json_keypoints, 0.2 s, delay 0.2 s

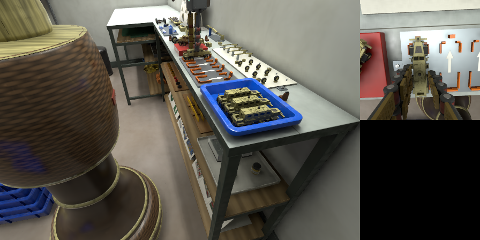R 526 208 845, 0 0 -100, -1 -100 0, 29. Base. Camera 303 -500 1052, 16 77 -62, 97 -23 -4
{"arm": {"points": [525.8, 208.8, 965.0, 526.1, 232.6, 844.9, 525.8, 184.0, 845.1]}, "base": [0.0, 0.0, 0.000]}

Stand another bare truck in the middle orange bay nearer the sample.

{"arm": {"points": [525.5, 174.0, 987.5, 525.9, 197.8, 867.4, 525.5, 149.2, 867.6]}, "base": [0.1, 0.0, 0.000]}
